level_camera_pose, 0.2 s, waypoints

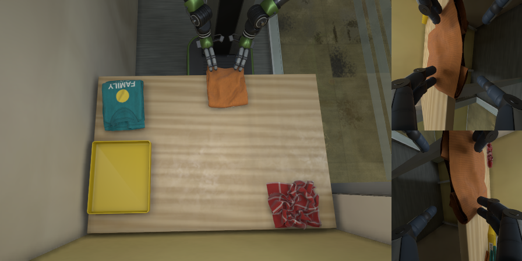R 91 1091 562, 26 48 -84, 1 -87 -50, 76, tips 0 -47 146, 12 46 147, -12 46 147. L 209 1091 563, -30 48 -83, 0 86 50, 76, tips 0 47 145, 12 -46 146, -12 -46 147. Base. Camera 1093, 1 97 22, 100 -1 0
R523773391526548416501413450076t500500500i500500500m500500500 L552773391470548417500586550076t500500500i500500500m500500500 B500500500

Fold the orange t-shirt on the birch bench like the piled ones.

R523774381526546415501412452086t500495500i500504500m500506500 L552774381470546416500588548086t500505500i500496500m500496500 B500499500
